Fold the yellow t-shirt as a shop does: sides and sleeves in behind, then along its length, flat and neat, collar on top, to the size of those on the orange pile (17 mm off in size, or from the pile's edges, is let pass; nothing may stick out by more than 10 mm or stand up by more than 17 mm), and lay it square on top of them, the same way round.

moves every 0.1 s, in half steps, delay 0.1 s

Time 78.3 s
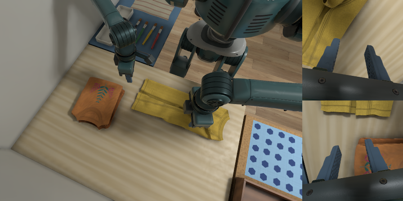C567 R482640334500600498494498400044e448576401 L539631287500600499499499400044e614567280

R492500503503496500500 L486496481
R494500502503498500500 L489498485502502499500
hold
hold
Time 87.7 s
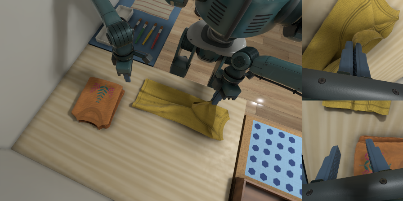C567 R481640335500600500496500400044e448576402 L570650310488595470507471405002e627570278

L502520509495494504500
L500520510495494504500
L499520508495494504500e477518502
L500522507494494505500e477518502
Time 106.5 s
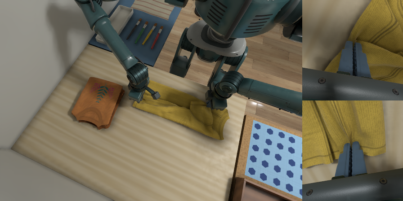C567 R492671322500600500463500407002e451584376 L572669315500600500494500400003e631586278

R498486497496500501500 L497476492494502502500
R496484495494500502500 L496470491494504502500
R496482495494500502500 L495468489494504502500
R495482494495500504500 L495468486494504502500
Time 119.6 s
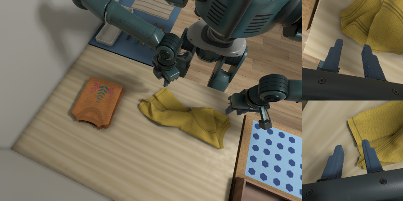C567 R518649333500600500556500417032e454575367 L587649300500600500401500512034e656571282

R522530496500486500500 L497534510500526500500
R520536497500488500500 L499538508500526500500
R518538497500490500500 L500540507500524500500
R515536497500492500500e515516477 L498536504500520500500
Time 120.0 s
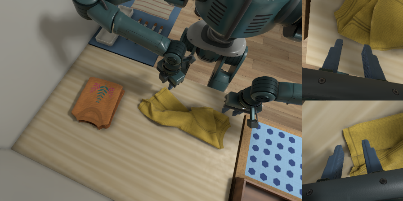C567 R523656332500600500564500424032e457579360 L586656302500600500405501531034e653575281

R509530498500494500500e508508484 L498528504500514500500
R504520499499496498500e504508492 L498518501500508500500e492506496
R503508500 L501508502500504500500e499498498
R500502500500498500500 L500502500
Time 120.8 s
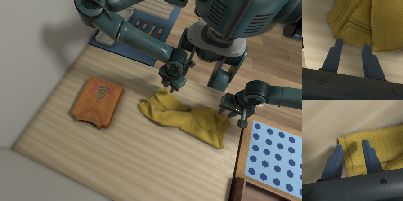C567 R526662331500600500569500427032e460581356 L586663302500600500409501542034e651578280

R502510499 L501508502
R503512500 L501512502
R503512500 L501512502
R502510499 L500512500
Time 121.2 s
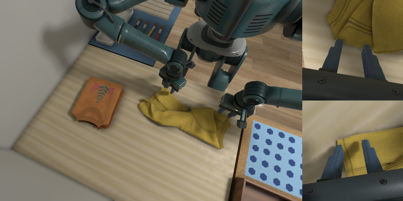C567 R526664331500600500569500427032e460583355 L586664303501600500409501542034e651579280

R502510499500502500500 L500510500
R500512500 L500510500501500502500
R501512502 L500512500
R500512500 L500512500
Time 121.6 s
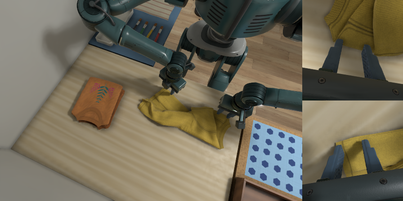C567 R526666331500600500568500427032e461584355 L586666303500600500409500542034e651580280

R500512500 L500512500
R500512500 L500512500
R500512500 L501512502
R500512500 L501512502
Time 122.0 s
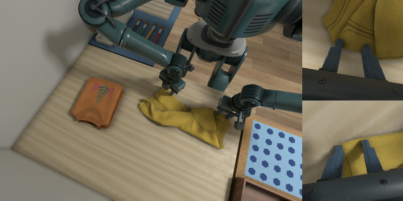C567 R527669331500600500568500427032e461586355 L586669303500600500409500542034e650582280

R500510500 L500512500
R500506500
hold
hold
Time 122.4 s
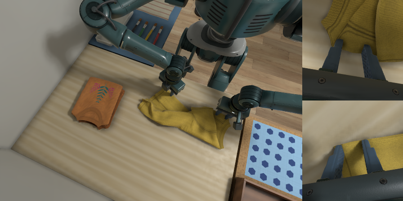C567 R527671331500600500568500427032e461587354 L586671303500600500409500542034e650583280

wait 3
R500502500 L502504499
R500504500
R500506500 L500504500
R500506500
hold
R500506500500500500496 L500504500500500500494
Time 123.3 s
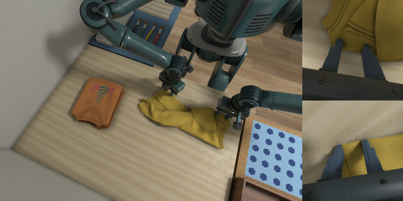C567 R527672331500600500568500427032e461587354 L586671303500600500409500542034e650583280

L500506500
hold
R500504500 L502504499
R500504500500500500493 L502504499500500500494
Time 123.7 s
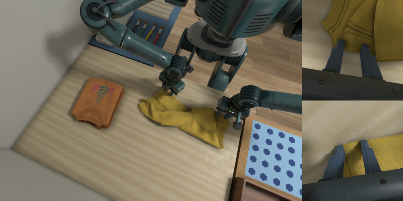C567 R527672331500600500568500427028e461587354 L586671303499600500409499542028e650584280

hold
R501506502
L502506499
R498506501502500499494 L502506499500498497493
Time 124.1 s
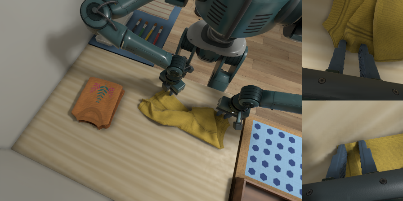C567 R527672331499600499568500427021e461587354 L586671303499600500409499542022e650584280

hold
hold
R500504500 L503504500500500500500
R500506500500500500494 L503504500500500500494
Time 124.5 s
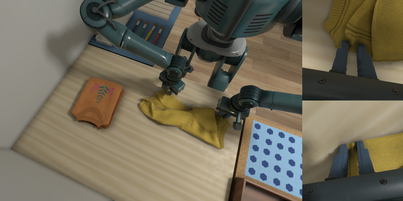C567 R527672331500600500568500427016e461587354 L586671303500600500409500542016e650584280

L502506499
hold
R498504501
R498504501502500499496 L502506499502500499496
R500506500
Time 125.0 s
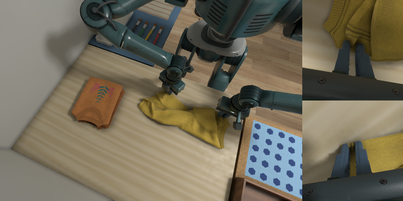C567 R527672331500600499568500427010e461587354 L586671303499600500409500542011e650584280

R500506500 L500504500
hold
hold
hold
L502506499
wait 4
L500504500
hold
L500506500
hold
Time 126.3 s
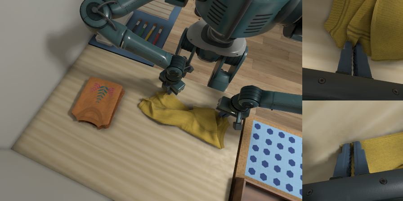C567 R527672331500600500568500427006e461587354 L586671303500600500409500542005e650584280

R500504500
L502504499500500500500
R500506500
L500506500
hold
hold
hold
hold
hold
hold
hold
hold
L500504500
hold
hold
L500506500
hold
hold
hold
hold
hold
hold
L500504500
hold
hold
L500506500
hold
hold
hold
hold
hold
hold
L500504500
hold
hold
L500506500
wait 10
R498500501 L500500500
R498496501 L500496500
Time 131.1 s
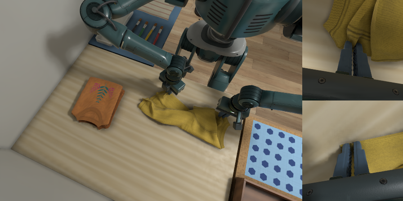C567 R527672331500600500568500427006e461587354 L586671303500600500409500542005e650584280

R500488500 L500490500
R500482500 L500482500
R500478500 L500478500
R500480500 L500480500500500500495
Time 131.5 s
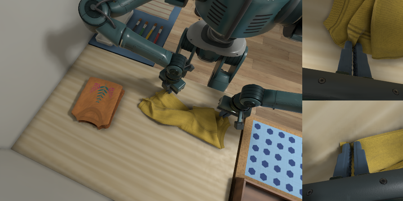C567 R526669331500600500568500427006e461586355 L586668303500600500409500542004e650582280

R500482500 L500484500
R500486500 L500486500
R500490500 L500488500
R500492500 L500492500
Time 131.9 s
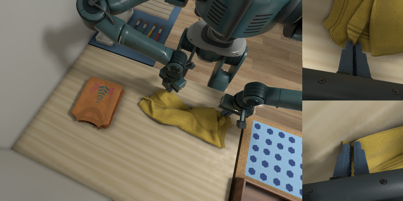C567 R527665331500600500568500427006e460584355 L586665303500600500409500542003e651580280

hold
hold
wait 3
R497500502500498500500 L500500500
R494498505500494500500 L501498502
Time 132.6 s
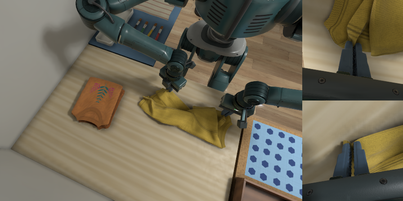C567 R527664331500600500568500427006e460583356 L586664303500600500409500542003e652580280

R491498504500492500500
R491498504500492500500 L501498502500498500500
R491498504500492500500 L502498503
R489496505500492500500 L502496503
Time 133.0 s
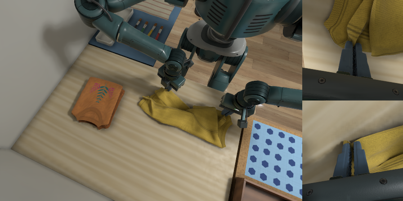C567 R525664332500600500571500430006e459583357 L586664303500600500409500542003e652580280

R488496504500492500500 L501496502
R490498503500490500500 L501496502499498498500
R491498504500490500500 L502498503
R489498505500492500500 L502498503
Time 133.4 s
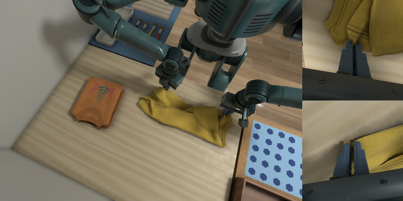C567 R523663333500600500576500435006e457582360 L587663304500600500409500541003e652579280

R489496505500492500500 L502498503
R491496504500492500500 L501498502500498500500
R491498504501492502500 L501496502
R488498504501492502500 L501496504
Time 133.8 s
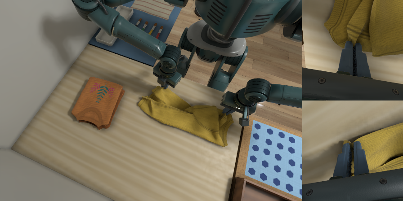C567 R520662334500600500580500440006e456581363 L587663304500600500408500540003e652579280

R488496504500490500500
R489496505500490500500 L501498502
R491498504500492500500 L501496502500498500500
R491498504500492500500 L502496503
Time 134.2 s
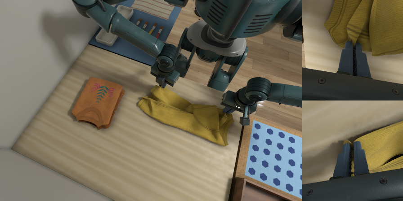C567 R518662335500600500584500446006e455580365 L587662305500600500408500540003e652579280

R489498505500492500500
R489498505500492500500 L501498502
R490496503500492500500 L501496502
R491496504500490500500 L502496503500498500500
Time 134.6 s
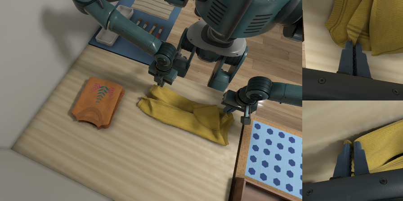C567 R516661336500600500587500451006e454579368 L588661305500600500408500539003e653579280

R489498505500490500500 L501498504
R489498505500492500500 L501498504
R491496504500492500500
R491496504500492500500 L501496502500498500500
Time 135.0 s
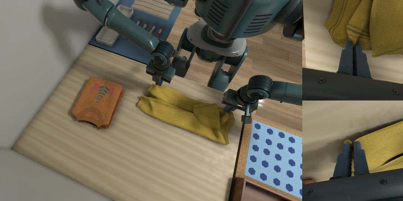C567 R514661337500600500590500457006e452578371 L588661306500600500408500538003e653579280

R490498503500492500500 L501496502
R490498503500492500500 L501496502
hold
hold
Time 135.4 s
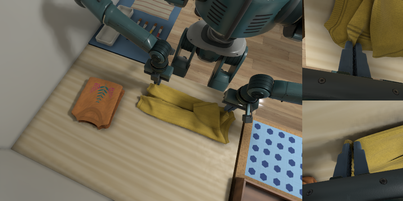C567 R512660337500600500593500462006e451578374 L588660306500600500407500537003e653578280

hold
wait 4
R498500501 L501502502
R500504503 L502504503
R499508506 L504508505
